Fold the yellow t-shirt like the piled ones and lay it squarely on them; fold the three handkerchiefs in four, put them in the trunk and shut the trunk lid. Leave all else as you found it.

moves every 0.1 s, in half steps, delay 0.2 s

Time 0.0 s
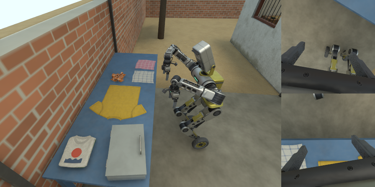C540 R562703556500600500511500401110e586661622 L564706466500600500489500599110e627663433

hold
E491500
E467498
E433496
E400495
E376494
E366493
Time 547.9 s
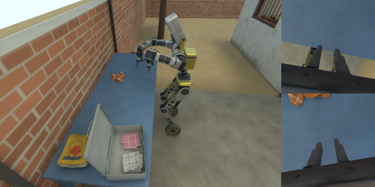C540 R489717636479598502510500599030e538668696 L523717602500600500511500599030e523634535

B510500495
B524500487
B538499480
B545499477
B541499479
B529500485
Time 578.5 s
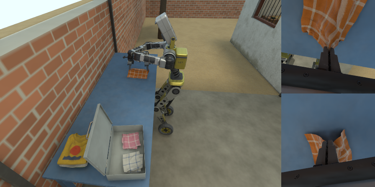C540 R466735651488599502513500599003e525681700 L523735643512599498513500599002e496658578

R516462523 L516464519
R518468520500502498500 L516466519500502500500
R518472520 L516470519
R514478517 L513478515
R509486511 L511486511
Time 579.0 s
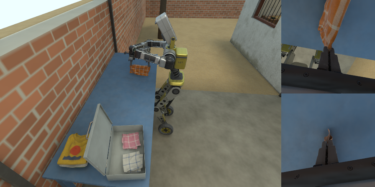C540 R470725656488599502514500599003e528677706 L527725648512599498514500599002e498654582

R505494506
L502498502
hold
R500500500
hold
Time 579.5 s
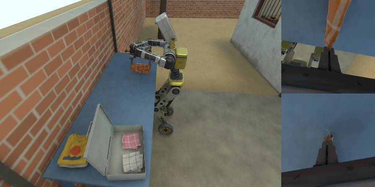C540 R472721659488599502515500599003e530675708 L529721651512599498514500599002e499652585

hold
hold
hold
hold
hold
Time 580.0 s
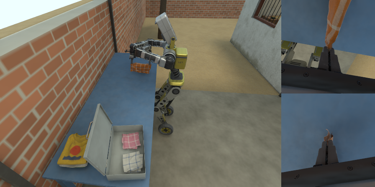C540 R472721659488599502515500599003e530675708 L529721651512599498514500599002e499652585

hold
hold
hold
hold
hold
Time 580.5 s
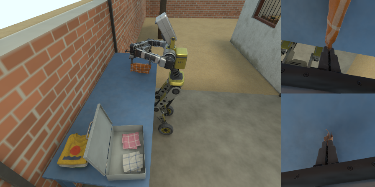C540 R472721659488599502515500599003e530675708 L529721651512599498514500599002e499652585

hold
hold
hold
hold
hold
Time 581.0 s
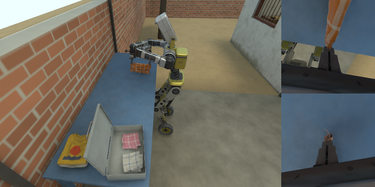C540 R472721659488599502515500599003e530675708 L529721651512599498514500599002e499652585

R499506492 L499506492e497496494
R501512484502500502500 L499512484e495496488
R500518474 L500516474502500498500
R499520466502500500500 L499520466
R496522458504500500500 L498522458504500498500
R496522452504500502500 L496522454504500498500
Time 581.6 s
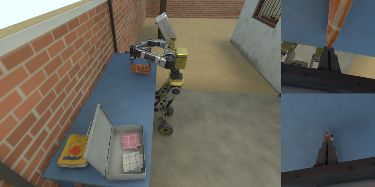C540 R472724655488599503515499599003e528676707 L529724647513599499515499599002e498652582

R495520450504500502500 L495522450504500498500
R495520450504500502500 L495520450504500498500
R495522450504500500500 L495522450504500498500
R496524452504500500500 L494524452
R496528454 L494526454502500498500e492502459
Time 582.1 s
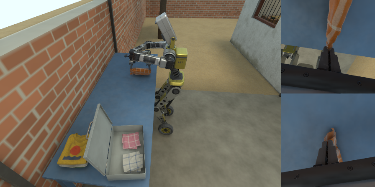C540 R471730642487599507515495599003e522679697 L528730634515599503514495599002e493655570

R494530456504500502500 L494528454504500498500e494506456
R492530457504500502500 L494530454504500500500
R492530455504500502500 L494532456504500500500
R494530456 L494532458504500498500
R494530456504500500500 L492532457
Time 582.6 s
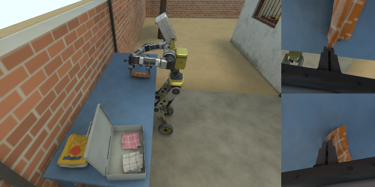C540 R469738630487599511515491599003e518682685 L526738621516599506514492599002e491657557

R492532457 L492530457504500500500
R492530455504500502500 L492530455504500500500
R494528456504500502500 L494528454504500498500
R494528454506498501500 L494528454504500498500
R494524452 L494524452506500497500
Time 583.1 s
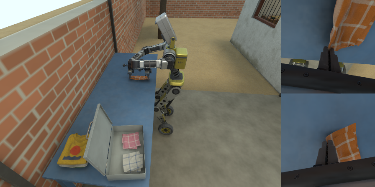C540 R467746618486598514515488598003e515686671 L524746609517598509514488598002e491662544

R491520451504500502500 L492520453e513504443
R492514455504500502500 L492514455504502498500e513496449
R494508458504500502500 L492510459
R495504468 L493504467502500500500
R496502476 L496502476
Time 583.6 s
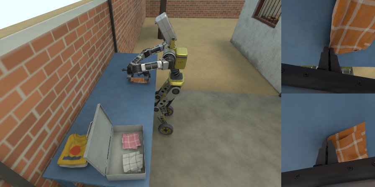C540 R465751605486597519514484598003e515687654 L522751597519597513515484598002e494664530

R497502488 L497500488
L500500496
L500500500
hold
R500500498500500500538 L500500500500500498538
R500498496 L500498496
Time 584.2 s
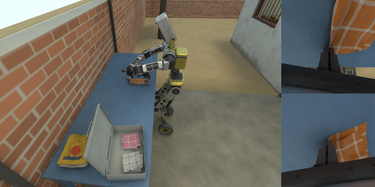C540 R465752601485597519515483597003e516686647 L521752593519597514515483597002e496664523

R499498492498500500500 L497498492496500500500
R497498488494500501500 L497498488492500503500
R497498488490500501500 L499498488492500503500
R499498490490500501500 L499498490492500501500
R499498492492500503500 L499498492492500501500
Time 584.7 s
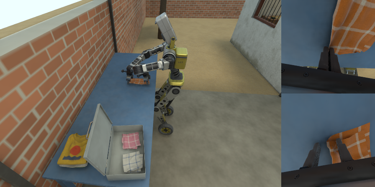C540 R464751599485598516515486598041e516686646 L521751591519598511515486598007e496663523

R500498496494500501500 L498498496494500501500
R500498500498500500500
R500500500
hold
R500498500 L500498500
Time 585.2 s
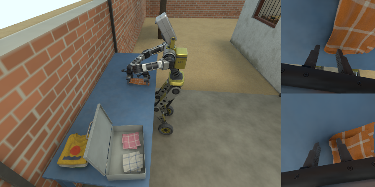C540 R464751598484598511515491599041e516687649 L521751589519598506515491599040e495662525

R500488500496500500500 L502488500496500500500
R498474500494500501500 L502474502494500501500
R500460502490500501500 L500460502490502503500
R500450504486504501500 L500452500488504503500e496462522
R503460510486514501500 L498460500494512503500e499466512
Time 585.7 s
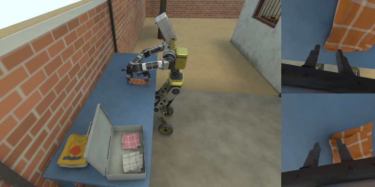C540 R464747598484598508515494599041e515686651 L521747590518598503515494599040e495660526

R505476516488524499500 L496476498502522502500e504482496
R508486521492528497500 L493486493508528501500e508492479
R509486527492528497500 L491486491510528501500e510488479
R513488531492528499500 L489486491510528503500e512490473
R515490535492528499500 L487490489508530503500e512494473
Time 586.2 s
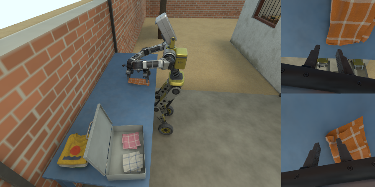C540 R465739602485599500532505595041e514685661 L520739589516599500532495595040e496653526

R516492539492528497500 L485492485508530501500e514496473
R516490539490528497500 L485492485508528501500
R518494539490528497500 L485494487508528503500
R519496536492528497500 L483494488508528503500
R519496534492528497500 L481496490508528501500
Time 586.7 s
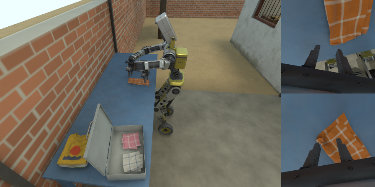C540 R469736612486599495556512582041e516687673 L516736585514599504556488582040e499651519

R519496530492528497500 L481498492508528501500
R519498526492528497500 L484498496510528503500
R518500520492528497500 L484498497510528503500
R518500516493530495500 L484498499506528503500
R519502514493530493500 L482500504505528506500
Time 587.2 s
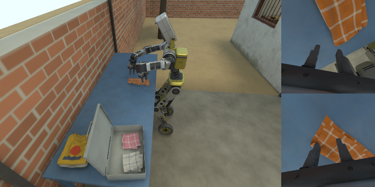C540 R475735620486599491576516563041e520690684 L511735583514599510576483563040e503652512

R521500512495528492500 L480502506505530508500
R523500510495528492500 L481502508505530510500
R525502508495528492500 L481500508505528510500e497494508
R525502510495528492500 L479500510505528508500e495494511
R527502510495528492500 L477502512505528508500e495498509
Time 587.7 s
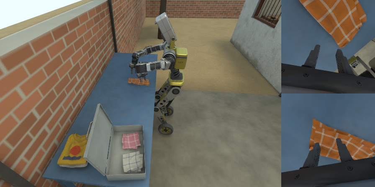C540 R480735623490599489591514539041e523693689 L506736584510599511591486539040e503653512

R529502505495528490500 L477504514505528508500e493502511
R531504505495528490500 L477504516505528508500e493502511
R531504505495528492500 L478502518507528507500e493502515
R532504503495528492500 L476504520505528508500
R532504501495528492500 L476504520505528510500
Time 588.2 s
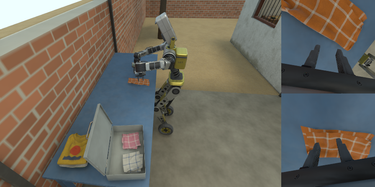C540 R488736625494599486599508513041e527697693 L500736588507599513599492513040e501652515

R530506499495526492500 L478506520505526508500
R528506499497522492500 L480506518505522506500
R522506498497516494500 L483504516505518506500
R516504499498512496500 L487504511502512504500
R508502499 L493502507500506502500
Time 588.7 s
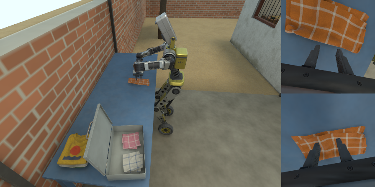C540 R496737625497599484599501490041e531701695 L494737593504599516599498490040e499653519

hold
R500500500500500500500 L500500500
hold
R500504498 L500504500
R499526488500498500500 L503526506500498500500
R496550478500496500500 L503550514500496500500
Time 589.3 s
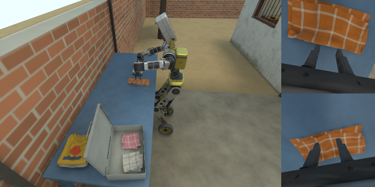C540 R498738625497599483599500485041e532702696 L493738595503599517599500485040e498654520

R494562474500496500500 L503562516500496500500
R494560476500496500500 L503560514500496500500e487530529
R497546486 L503544508
R500528496 L500528504
R500516500 L500518500
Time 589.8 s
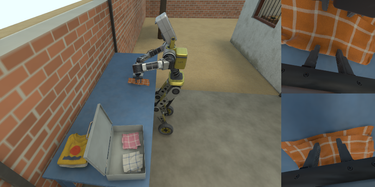C540 R496751620498599483599500489041e533706691 L494751598502599517599500488040e495661525

R500512500 L500512500
hold
hold
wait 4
R500502500500500500490 L500502500500500500490
R500502500500500500490 L500502500500500500490
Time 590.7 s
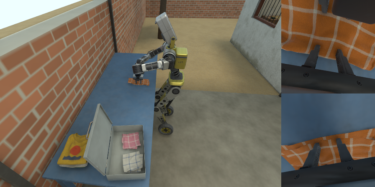C540 R496754620498599483599500489041e534708691 L494755598502599517599500488040e495663527

R500504500500500498490 L500502500500500500490
R500502500500500498490 L500502500500500500490
R500502500500500500490 L500504500500500500490
R500504500500500500490 L502502500500500500490
R502504500500500500490 L502502500500500500494
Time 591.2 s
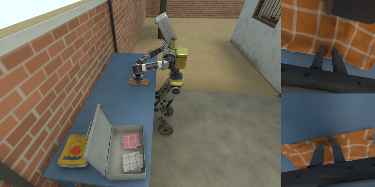C540 R496754620498599483599500488020e534708690 L494755598502599517599500489011e495663527

R502502502500500498495 L500504500500500500495
R502502502500500498495 L500502500500500498495
hold
L500504500500500500500
hold
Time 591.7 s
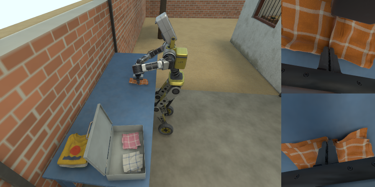C540 R496754619498598483599500489003e534708691 L494755598502599517599500489002e495663527

hold
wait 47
R500492502 L500492498
R498480502 L500480498
R498464500500498500500 L500464500500498500500
R498452500 L500452500
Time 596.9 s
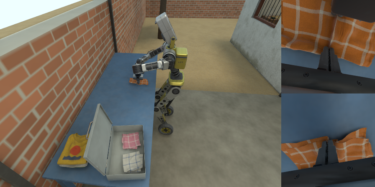C540 R496753620498598483599500489003e534708691 L494753598502599517599500489002e495663527

R498444500500498500500 L498444500500498500500
R498440502500496500500 L498440502500496500500e507462489
R497440506500496500500 L501440506e506462495
R495438513500496500500 L499440512500496500500e504466502
R496438516500496500500 L499440516500496500500
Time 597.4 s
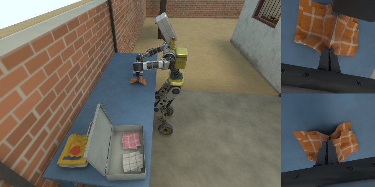C540 R496739620499598483600500491003e531703691 L494739598501598517600500491002e496656524

R498440518500496500500 L500440518500496498500
R498440520500496500500 L500440518500496498500
R496440520500494500500e485460515 L500440520500494500500
R498442518502494500500e482442522 L502440518
R498440518502496500500e484428526 L502440518500496500500
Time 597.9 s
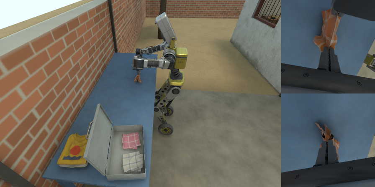C540 R495723625499598482600500495003e527696693 L494723603501598517600499495002e497647524

R497440516500496500500e488422525 L502440518500494500500
R498442518500494498500e494426527 L502442518500494500500
R499446516500494498500e498436522 L503446516500494500500
R499450514500496500500e499446514 L503452514500494500500
R499462512500496500500e501458510 L501462512500496500500
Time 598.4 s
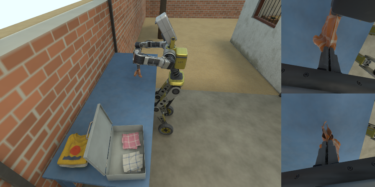C540 R494707630500599483600500500003e524678700 L494707608500598517600500500002e499639527

R499474508e503468510 L501474510
R498486504 L501486506
hold
hold
L500500498500498500500
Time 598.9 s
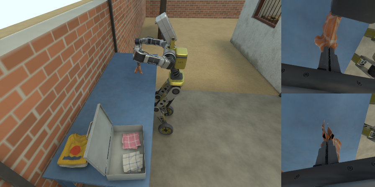C540 R494699632500599483600500502003e524667703 L495699610500598517600500502002e500635529

hold
hold
hold
hold
hold
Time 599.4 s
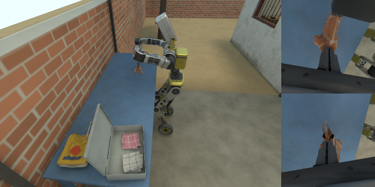C540 R494699632500599483600500502003e524667703 L495699610500598517600500503002e500635529

hold
hold
hold
hold
hold
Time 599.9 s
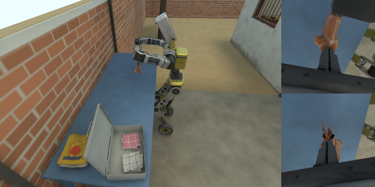C540 R494699632500599483600500502003e524667703 L495699610500598517600500503002e500635529

hold
hold
hold
hold
hold
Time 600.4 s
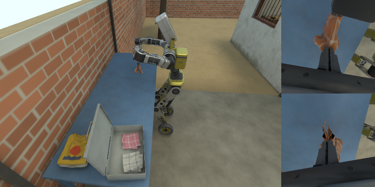C540 R494699632500599483600500502003e524667703 L495699610500598517600500503002e500635529

hold
B498500504
B493500516
B486500532
R502498498500498500500 L502500498 B479499548
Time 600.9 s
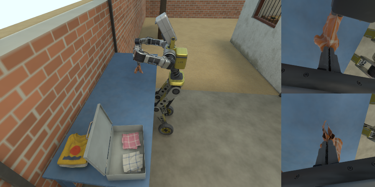C540 R494699631501599483600500503003e524667702 L495699609500598517600500504002e500635529

B474498560
R502500498 L502500498 B471498567
B471498568
B472499565
B476499558
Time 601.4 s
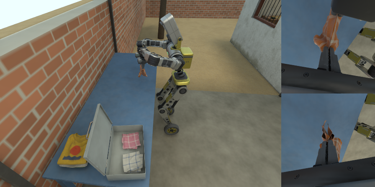C540 R503699610504598483597500524003e518667688 L509699589496598517597500524002e527635513

B481499546
R498500501 L498500501 B487499530
B494500513
R497500503 B500500506
L498502501 B501500509
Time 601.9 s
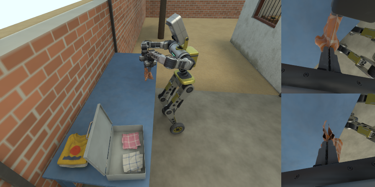C540 R514699594507599484591500541003e515667672 L523699574493598516591500540002e558635502

B501500518
B500500527
B500500535
R501500498 L501500498 B499500542
B499500549
